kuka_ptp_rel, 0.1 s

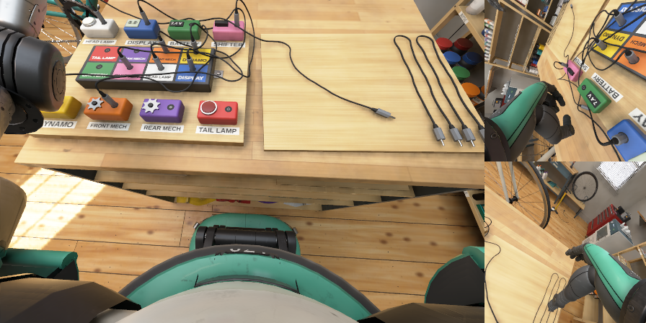R joints 119 55 -55 89 -105 103 -151, 573 -300 301, 0 0 -100, 100 0 0, 96, tips 15 -12 123, 21 106 124, 4 106 125, -13 107 122, -28 104 102. L joints 91 23 -33 49 78 -93 -86, 714 195 84, 34 -2 -94, 9 100 1, 10, tips 17 -29 106, 18 -65 108, 6 -44 74, -10 -40 66, -21 -39 60. Torso joints 127. Base. Head 3 53. Camera 190 4 311, 35 3 -94, 5 -100 -1

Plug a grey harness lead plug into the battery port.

L: PTP_REL {A1 -0.33, A2 -0.40, A3 -0.10, A4 -0.39, A5 0.12, A6 0.01, A7 -1.04}
L: GRIP(11.8)
L: SET_thumb({thumb_x 0.1, thumb_y 1.5, thumb_z 0.1})
L: SET_index({index_x 0.0, index_y -1.7, index_z 0.0})
